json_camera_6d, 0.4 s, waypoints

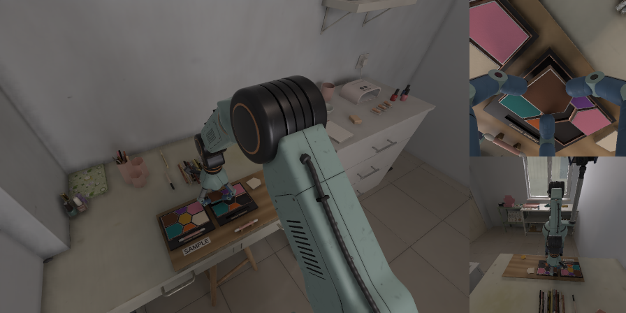R -69 145 803, 0 73 69, 69 -49 53, 46, tips 0 -32 134, 26 15 133, -27 15 133. Base. Camera 1447, 0 -73 -68
{"arm": {"position": [-0.069, 0.145, 0.803], "rotation": [-0.722, -0.476, 0.502, 0.692, -0.495, 0.526], "gripper": 0.046, "thumb": [0.000, -0.032, 0.134], "index": [0.026, 0.015, 0.133], "middle": [-0.027, 0.015, 0.133]}, "base": [0.000, 0.000, 0.000]}

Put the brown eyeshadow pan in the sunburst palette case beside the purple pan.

{"arm": {"position": [-0.070, 0.148, 0.806], "rotation": [-0.735, -0.466, 0.492, 0.678, -0.504, 0.535], "gripper": 0.031, "thumb": [0.000, -0.029, 0.132], "index": [0.021, 0.012, 0.130], "middle": [-0.022, 0.011, 0.131]}, "base": [0.000, 0.000, 0.000]}
